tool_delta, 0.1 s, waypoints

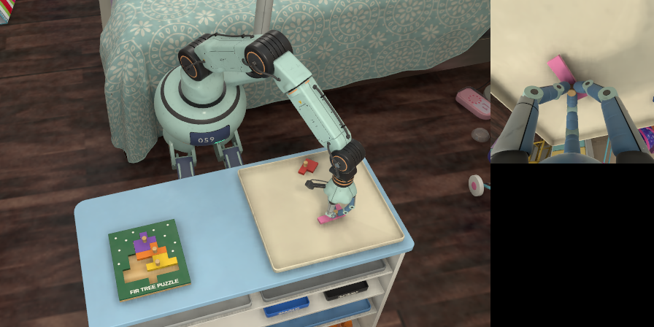R 287 1419 1045, 0 100 0, 60 0 80, 8, tips 0 -13 146, 10 5 146, -10 6 146. Base. Camera 1453, 1 75 66, 100 -1 0

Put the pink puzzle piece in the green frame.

R501498477500500501492t500515492i480489487m521488486 B499500500
